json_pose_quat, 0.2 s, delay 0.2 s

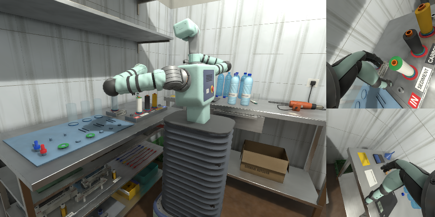R 269 -506 313, 0 0 -100, 50 -87 0, 81, tips 13 -10 103, 18 89 104, 3 90 105. L 450 52 186, 0 3 -100, -92 40 1, 52, tips 12 -7 104, 20 -71 105, 6 -71 106. Base. Camera -303 924 393, 49 -83 -26, -86 -51 3
{"right": {"position": [0.269, -0.506, 0.313], "rotation": [0.002, 0.966, 0.259, 0.002], "gripper": 0.081, "thumb": [0.013, -0.010, 0.103], "index": [0.018, 0.089, 0.104], "middle": [0.003, 0.090, 0.105]}, "left": {"position": [0.450, 0.052, 0.186], "rotation": [0.009, -0.549, 0.835, 0.015], "gripper": 0.052, "thumb": [0.012, -0.007, 0.104], "index": [0.020, -0.071, 0.105], "middle": [0.006, -0.071, 0.106]}, "base": [0.000, 0.000, 0.000]}

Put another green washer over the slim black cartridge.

{"right": {"position": [0.269, -0.506, 0.314]}, "left": {"position": [0.456, 0.145, 0.161], "rotation": [0.008, -0.597, 0.802, 0.011], "thumb": [0.012, -0.008, 0.104], "index": [0.020, -0.072, 0.105]}}
